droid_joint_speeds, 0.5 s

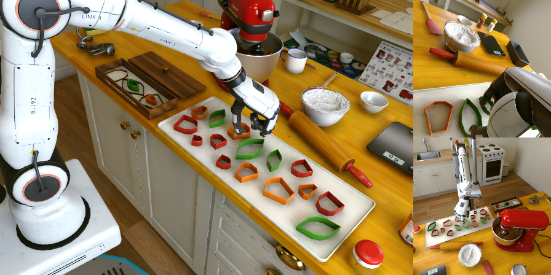R joints 2 7 114 -47 40 53, 629 -74 995, -2 2 -100, 78 -62 -3, 29, tips 21 31 176, 22 102 178, 9 61 105, -14 57 94, -31 56 85. Torso joints 501. Base. Camera 39 -600 1649, 47 58 -67, 81 -58 6

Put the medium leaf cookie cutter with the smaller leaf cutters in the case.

[0.26, 0.25, -0.18, -0.01, -0.10, 0.02, 0.79, 0.000, 0.000, 0.000, 0.000, 0.000, 0.000, 0.000, 0.000, 0.000, 0.000, 0.000, 0.000, 0.000, 0.000, 0.000, 0.000, 0.000, 0.000, 0.000]
